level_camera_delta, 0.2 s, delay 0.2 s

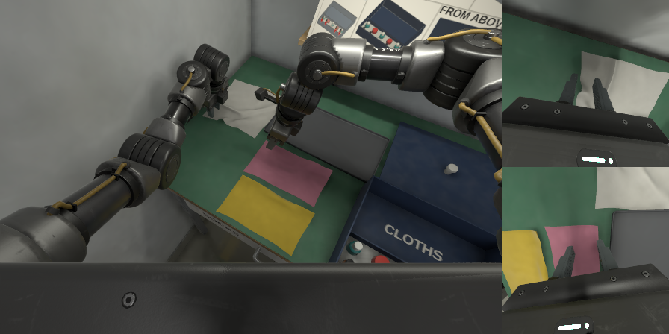R 66 561 421, -20 97 15, 37 -7 93, 42. L -127 602 576, -12 98 15, 49 -7 87, 30. Base. Head 0 60. Camera 647, 0 87 50, 100 0 0

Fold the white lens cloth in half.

R490507516499503501500 L498501504500500503504 E501500
